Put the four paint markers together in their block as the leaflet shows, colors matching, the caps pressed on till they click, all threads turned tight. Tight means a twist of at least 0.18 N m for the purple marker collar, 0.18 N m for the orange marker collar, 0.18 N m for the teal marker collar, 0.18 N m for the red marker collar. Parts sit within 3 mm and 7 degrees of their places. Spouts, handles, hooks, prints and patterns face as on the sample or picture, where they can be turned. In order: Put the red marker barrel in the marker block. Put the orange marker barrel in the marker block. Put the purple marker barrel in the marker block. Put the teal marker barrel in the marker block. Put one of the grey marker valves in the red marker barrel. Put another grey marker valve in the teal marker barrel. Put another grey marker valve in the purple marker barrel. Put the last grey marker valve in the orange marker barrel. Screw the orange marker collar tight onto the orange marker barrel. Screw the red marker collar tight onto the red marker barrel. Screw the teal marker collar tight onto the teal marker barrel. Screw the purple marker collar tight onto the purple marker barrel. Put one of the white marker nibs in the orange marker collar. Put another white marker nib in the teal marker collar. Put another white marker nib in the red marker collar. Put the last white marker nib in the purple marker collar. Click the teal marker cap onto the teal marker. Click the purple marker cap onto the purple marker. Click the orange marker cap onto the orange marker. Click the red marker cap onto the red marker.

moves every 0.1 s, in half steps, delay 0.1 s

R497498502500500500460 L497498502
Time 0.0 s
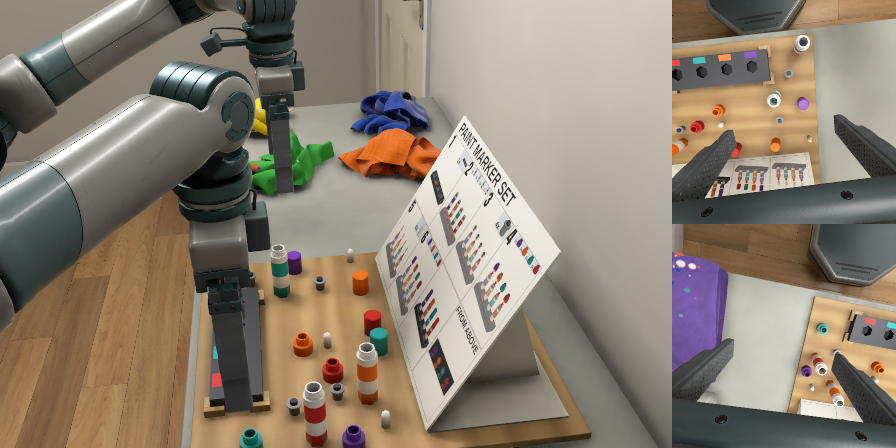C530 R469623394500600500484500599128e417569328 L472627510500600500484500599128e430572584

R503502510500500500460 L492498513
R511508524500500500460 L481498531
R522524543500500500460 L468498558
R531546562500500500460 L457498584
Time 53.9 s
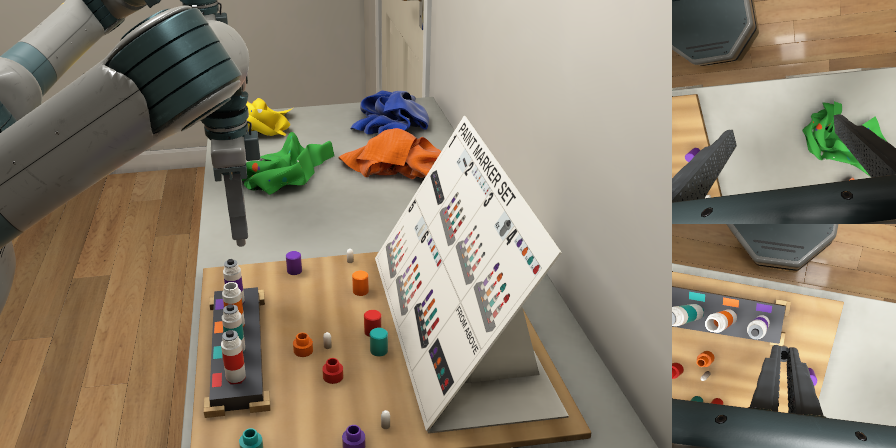C530 R454649498501600500486500599009e456555417 L435627584500600500484500599128e372590632

R491488370e491492380
R492502384e492500394
R493518416e498510427
R495528446e505516459
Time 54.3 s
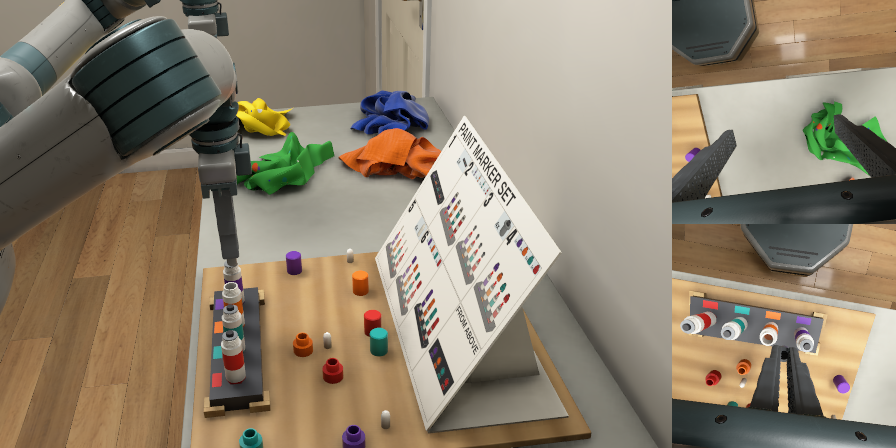C530 R453648480500600500486500599009e455554399 L435627584500600500484500599128e372590632

R497524475e507514485
R499516488e506510498
hold
hold
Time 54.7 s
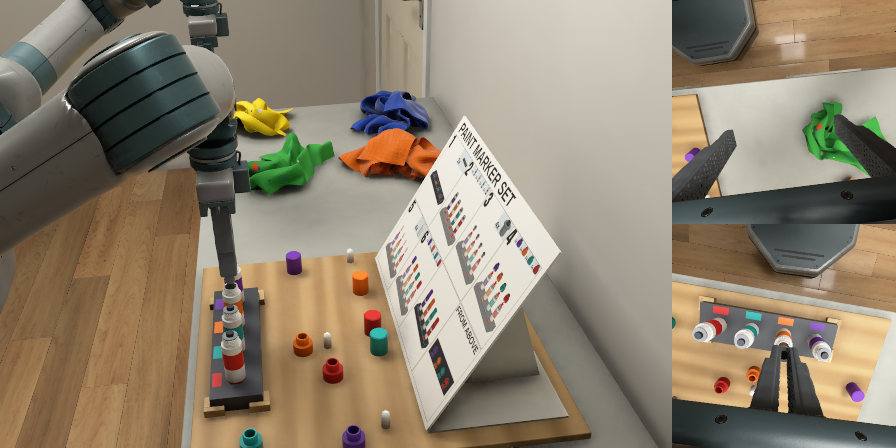C530 R453652477500600500486500599009e455555397 L435627585500600500484500599128e372590632

hold
hold
R499502498
R499506498
R499512498
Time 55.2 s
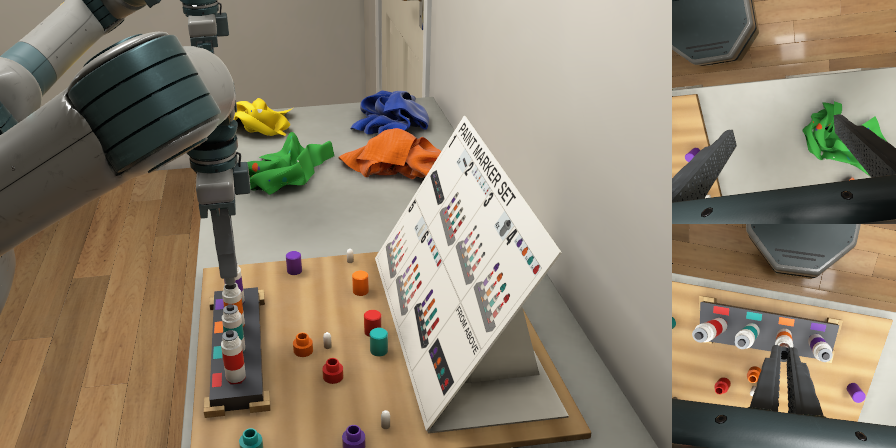C530 R453652477500600500486500599009e455555397 L435627584500600500484500599128e372590632

R498518497
R499524498
R497528500
R497532500
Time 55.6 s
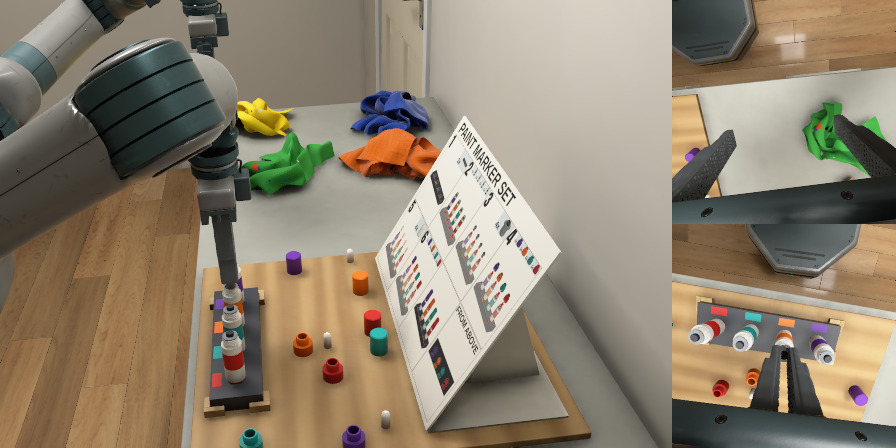C530 R453655477500600500486500599009e456557398 L434627584500600500484500599128e372590632

R498536497
R498530497
hold
R498520497
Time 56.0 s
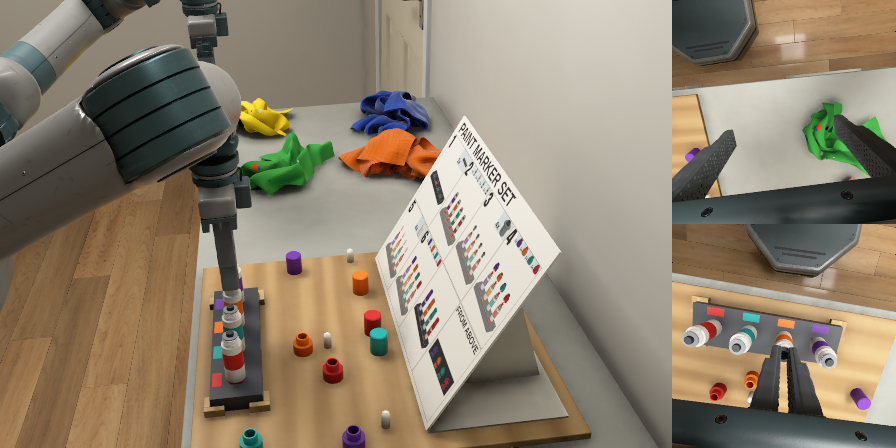C530 R453657477501600500486500599009e457558398 L434627584500600500484500599128e372590632

hold
hold
R498510497
R498502497501500502519
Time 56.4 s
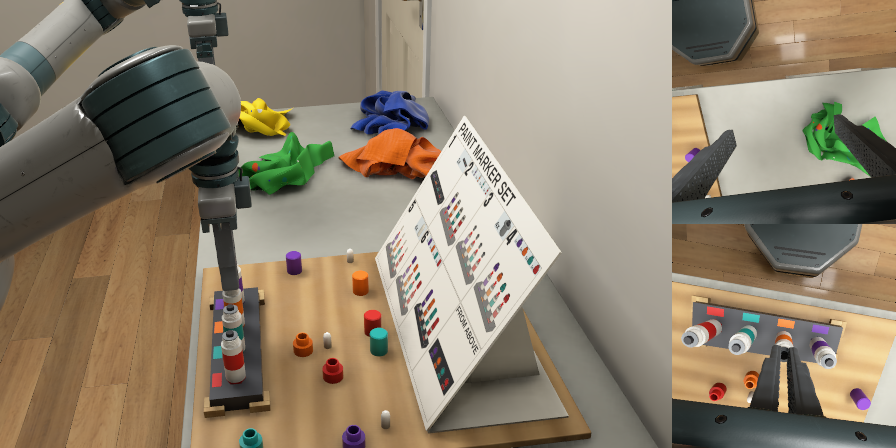C530 R453657477501600500486500599009e457558398 L434627584500600500484500599128e372590632

hold
hold
hold
R498498497e498496504
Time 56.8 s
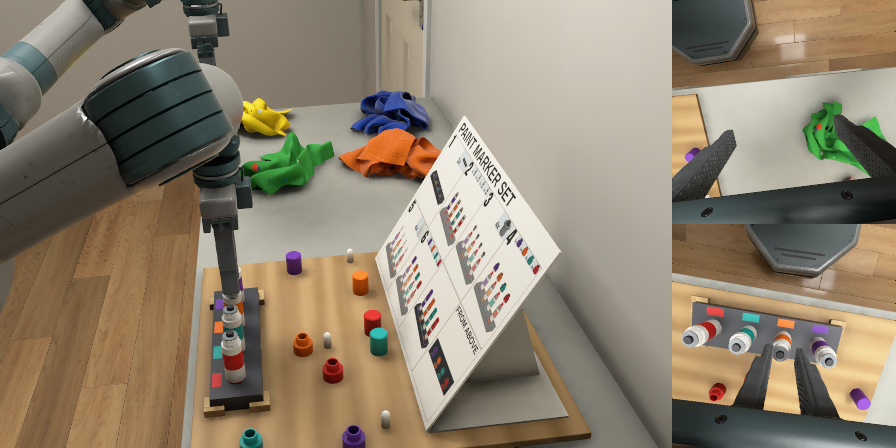C530 R453658477500600500486500599028e457559398 L435627584500600500484500599128e372590632

R504484495500492500500
R511470492500482500500
R537468483500472500500
R561476475500468500516
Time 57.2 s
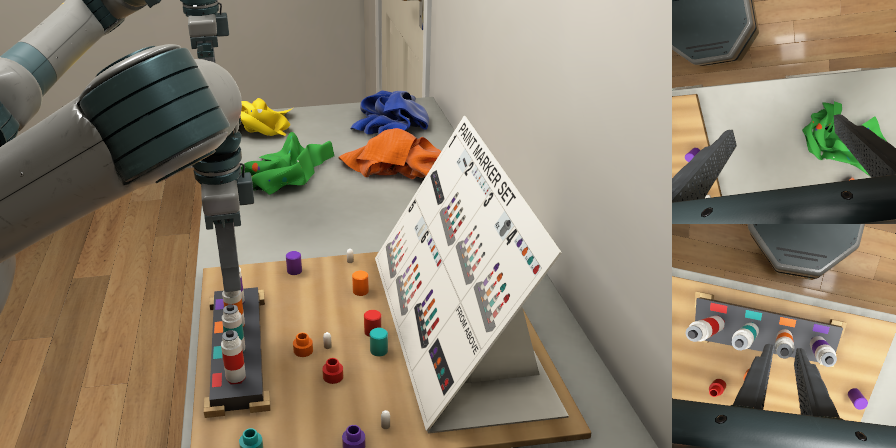C530 R455654476500600500479500598028e457558396 L435627585500600500484500599128e372590632

R585496467500468500500e513536463
R597516463500468500500e517546465
R597540463500468500500e521554472
R590560466500468497500
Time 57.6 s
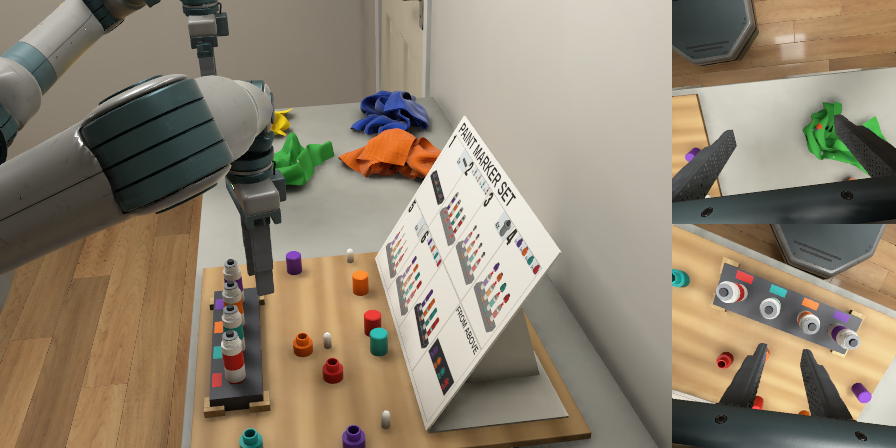C530 R469656471499600500462500593044e459564390 L435627584500600500484500599128e372590632

R570574473500468497500
R547578480500468497500
R526570488499468498500
R512556493499470498500
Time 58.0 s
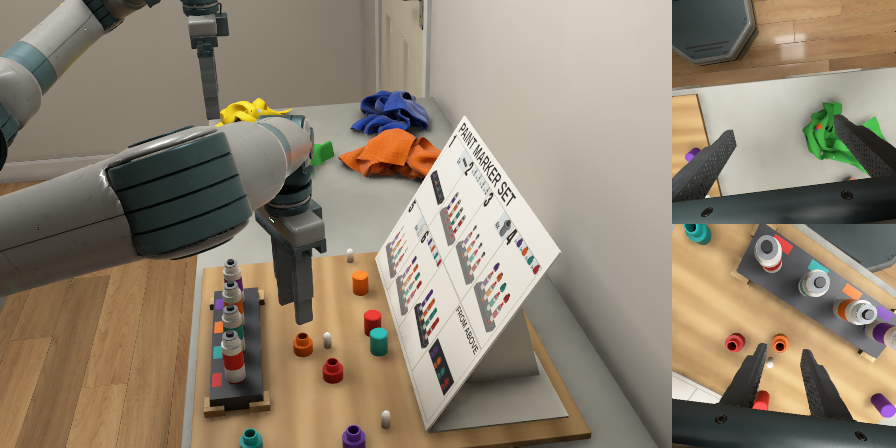C530 R478666468500600500448500586044e462572388 L435627584500600500484500599128e371590633

R503534498500478500500
hold
R499506498
hold
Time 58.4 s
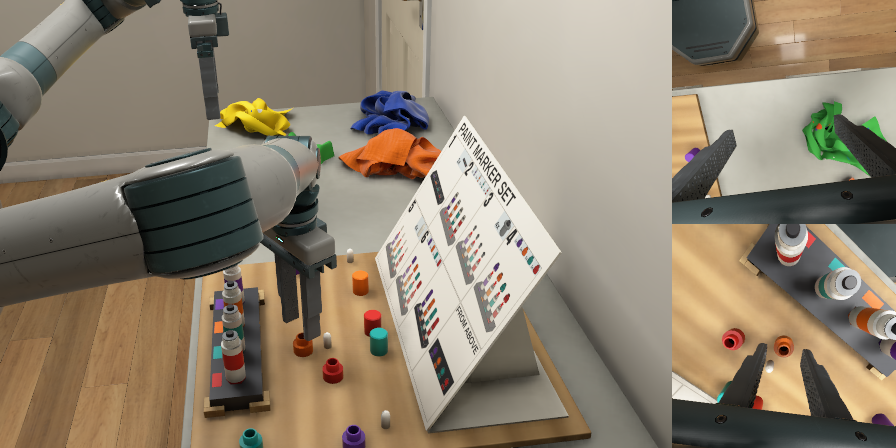C530 R479672468499600500439500579044e464577389 L435627584500600500484500599128e371590633

hold
hold
R499514498
R498530497e506514508
R498546497
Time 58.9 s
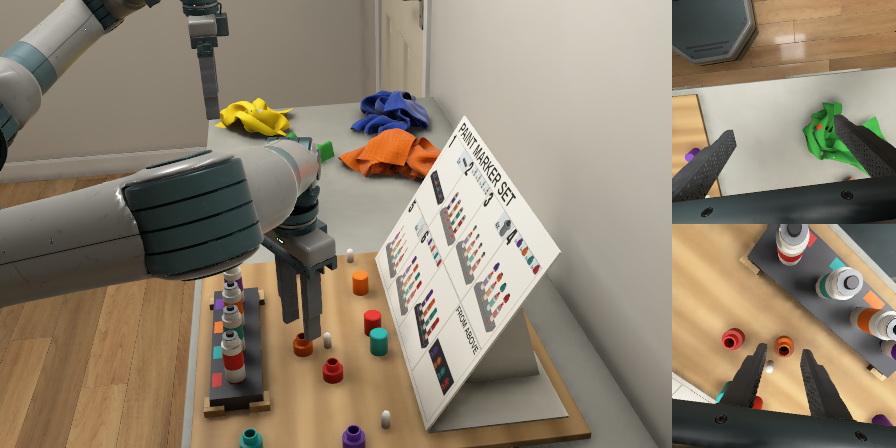C530 R479672468500600500439500579044e464578389 L435627584500600500484500599128e371590633

R498550497
R499542498
R497528500
hold
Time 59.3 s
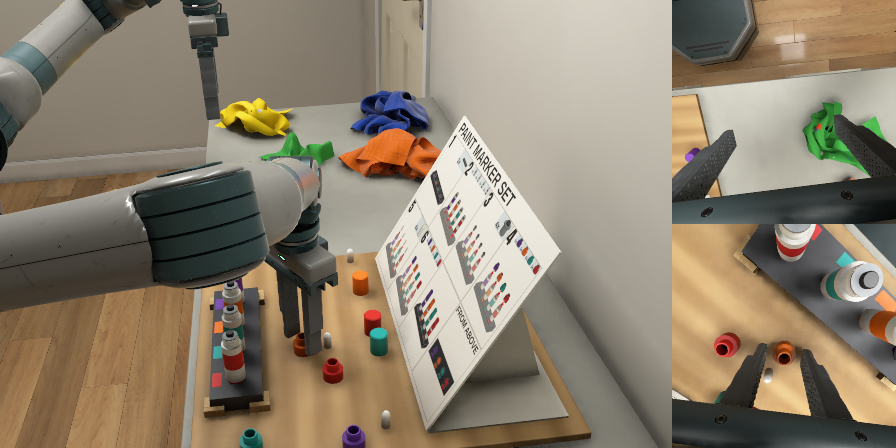C530 R479680468499600500439500579044e466582390 L435627584500600500484500599128e372590632

R499504498
hold
R499500498502500499460
R499498498502500499460
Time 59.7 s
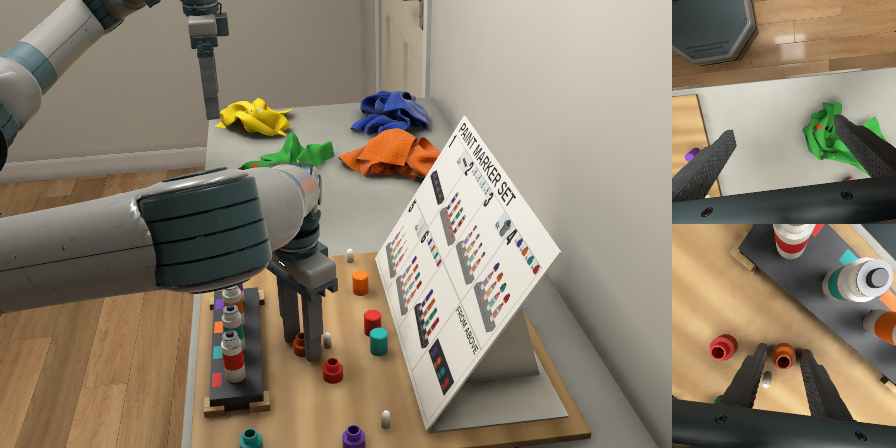C530 R479681468499600500439500579044e466582390 L435627584500600500484500599128e372590632

R499498498502500499467
hold
R498494497500498500500
R498478497500486500500
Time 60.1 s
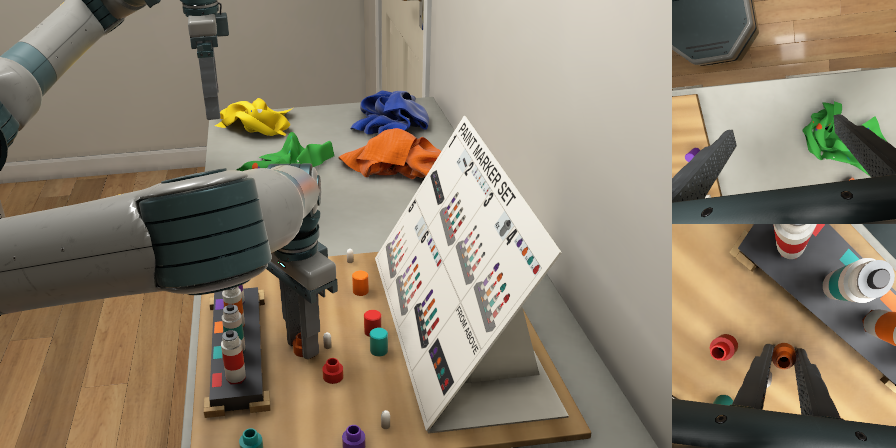C530 R479681468500600500439500579029e466582390 L435627584500600500484500599128e372590632

R494454499500470500500
R487424502500458500500
R475402506500452500500e483450497
R455390513500450500500
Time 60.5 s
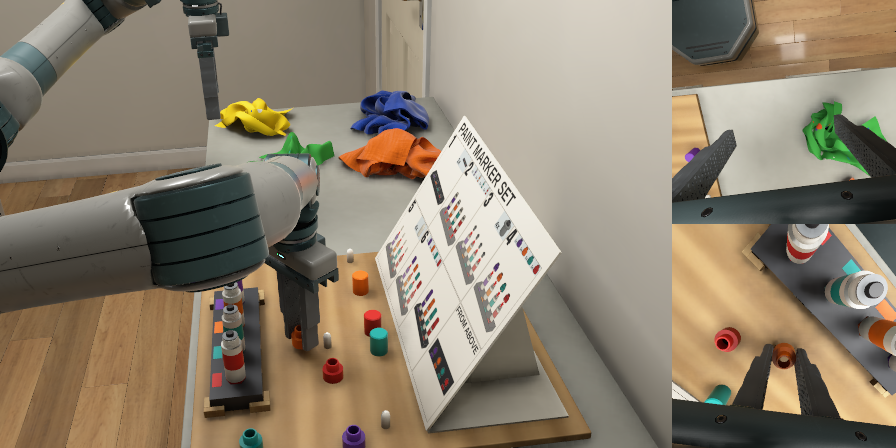C530 R479676468500600500430500571029e465580389 L435627584500600500484500599128e372590632

R434388521500450500500
R411396528500450500500
R399410532498450501500e482444526
R397434531498450501500
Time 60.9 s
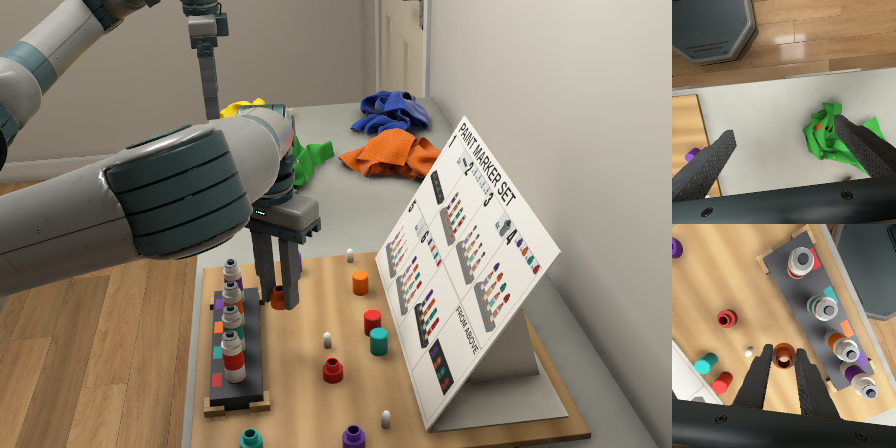C530 R470659471500600501413500550029e461570389 L434627584500600500484500599128e371590633

R403460530498450501500
R428492521500450500500
R456516510500452500500
R480522503501466502500
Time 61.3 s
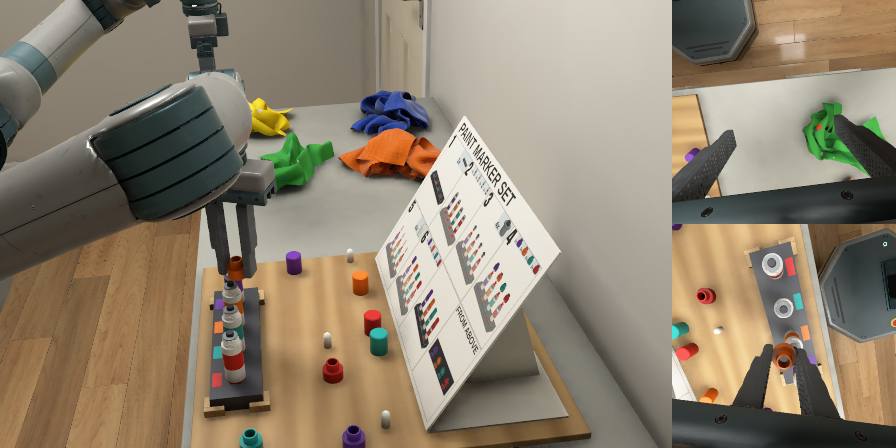C530 R455651476501600500403501525029e460565394 L434627585500600500484500599128e372590632

hold
hold
R499500498
R499500498
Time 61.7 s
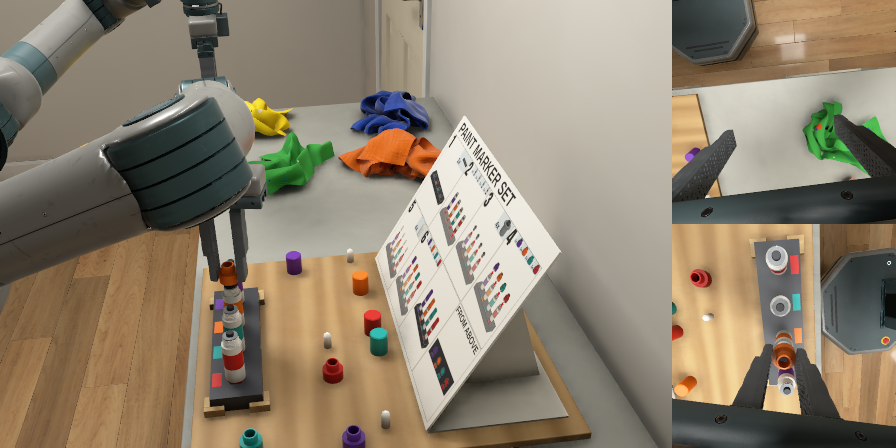C530 R453654477500600500400500510029e461567394 L435627584500600500484500599128e372590632

hold
hold
hold
R499504498
R499510498
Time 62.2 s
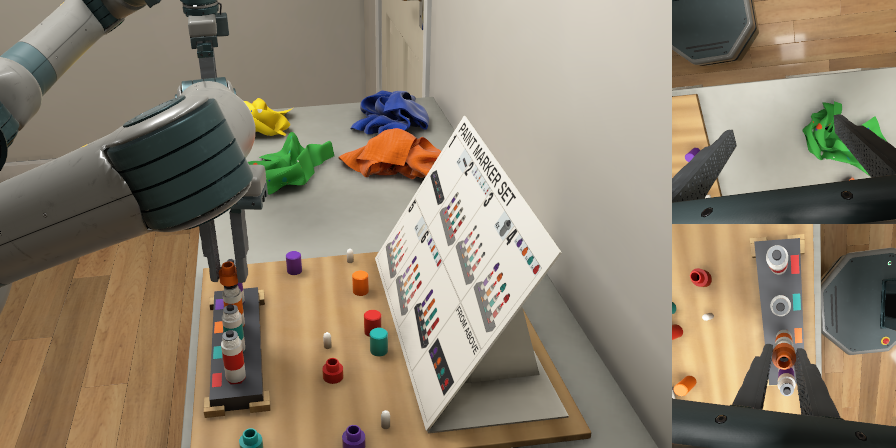C530 R453654477500600500400500510029e461568394 L435627584500600500484500599128e372590632

R499514498e502504506
R499516498
R498516497
R498514497
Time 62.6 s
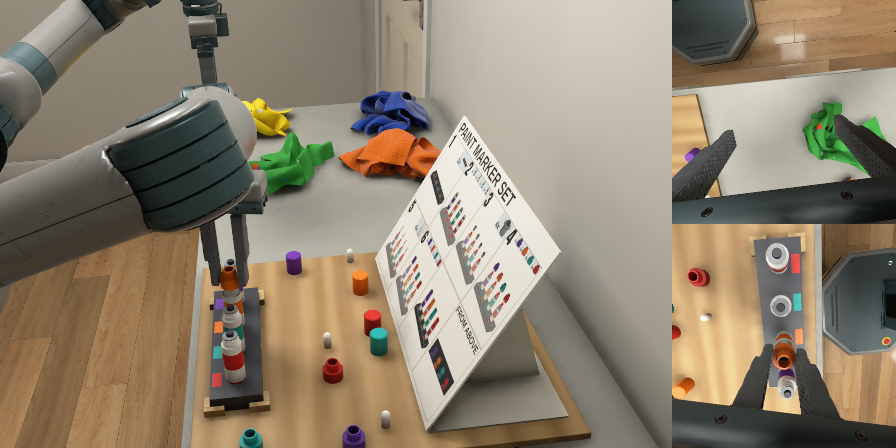C530 R453657477500600500400500510029e462568395 L435627584500600500484500599128e372590632

hold
hold
hold
R499504498500544500500
R499504498500588500500e493480510
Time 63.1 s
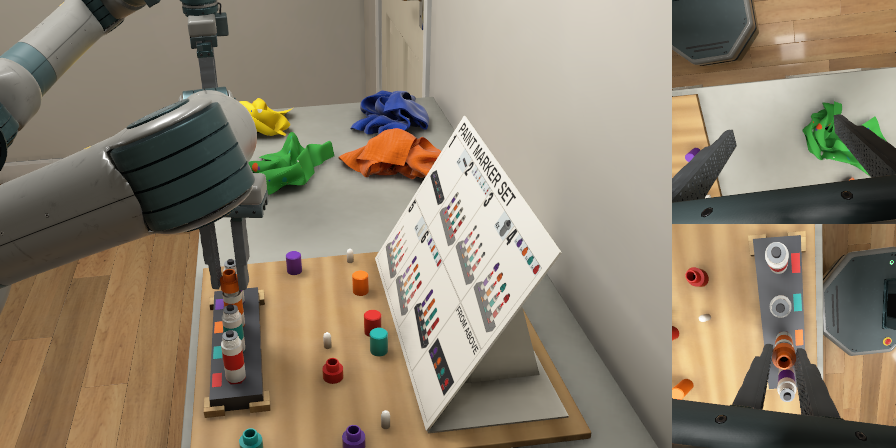C530 R453658477500600500400500510029e462569395 L434627584500600500484500599128e372590632

R499504498500626500500
R498504497500642500500e483460515
R498504497500648500500
R498504497500650500500e480454517
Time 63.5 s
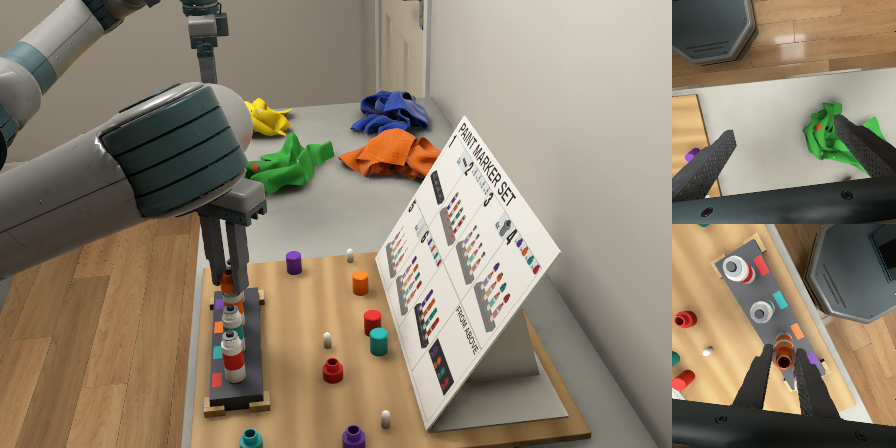C530 R453658477500600500426500567029e459563397 L434627584500600500484500599128e372590632

R498504497500650500500
R499504498500650500500e477452522
R499502498500650500500
R499502498500650500500e472450526
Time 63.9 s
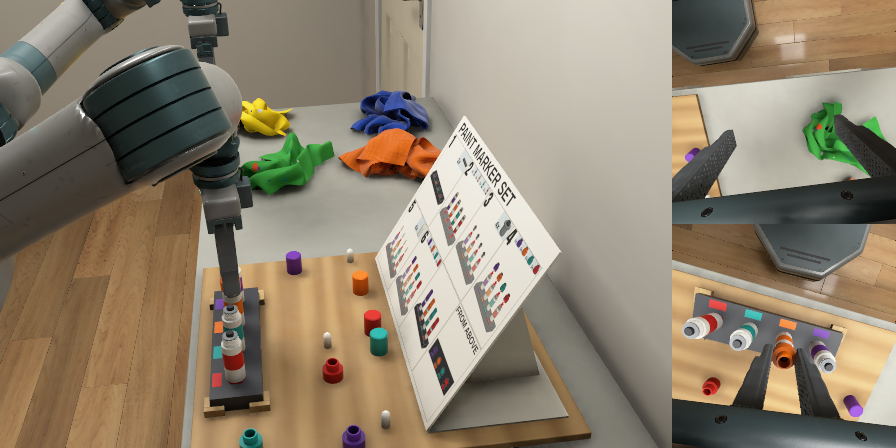C530 R453658477500600500496500600029e456555399 L434627584500600500484500599128e372590632

R498502497502650499500
R498502497502652499500e467446532
R498502497502652499500
R499502498500652500500e461444541
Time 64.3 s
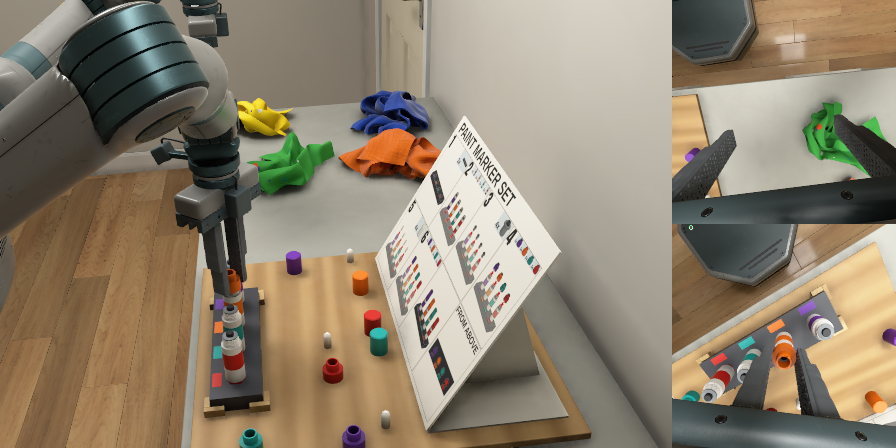C530 R453658477500600500569500572029e451547403 L435627584500600500484500599128e372590632

R499502498500650500500
R499502498500650500500e452442553
R499502498502650499500
R499502498502650499500
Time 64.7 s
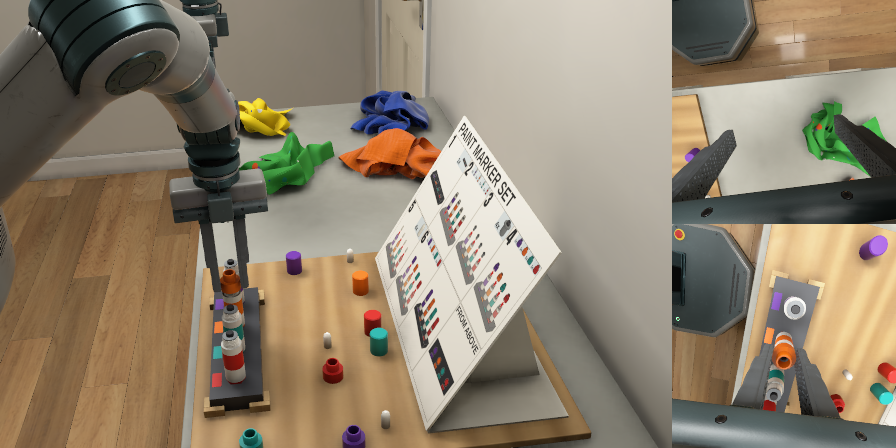C530 R453658477500600500600500500029e443538411 L435627584500600500484500599128e372590632

R499502498500652500500e444446566
R499502498500652500500
R499502498500650500500
R499500498500650500500
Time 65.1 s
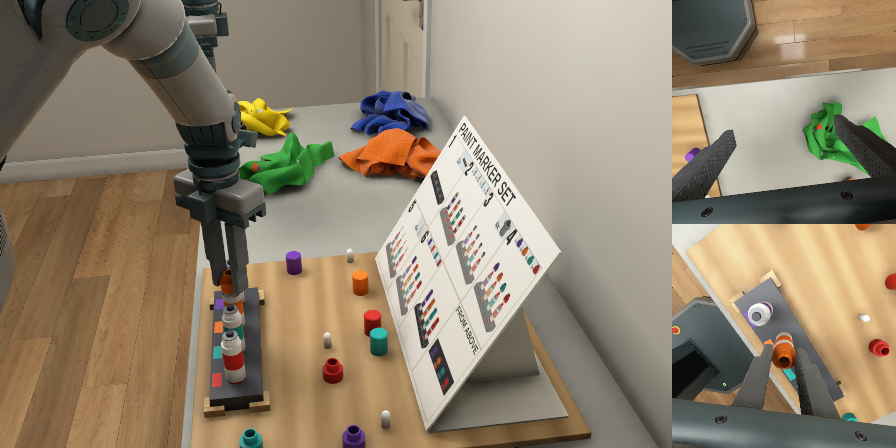C530 R453658477500600500570500428029e434529420 L435627584500600500484500599128e372590632

R498500497500650500500
R499500498500650500500e452476563
R499500498500650500500e470486544
R499500498500650500500e488496524
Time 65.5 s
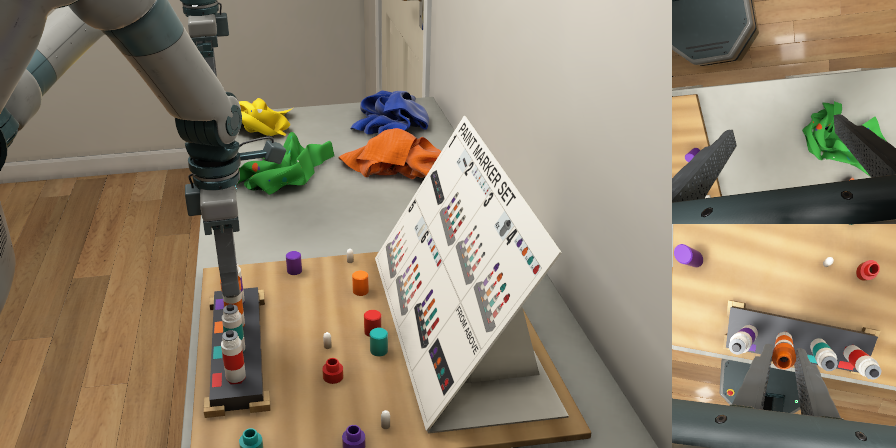C530 R453658477500600500507500400029e427525428 L435627584500600500484500599128e372590632

R499500498500650500500e500500510
R499500498500644500500e504502502
R499500498500620500500e504504502
R499500498500590500510e504504502
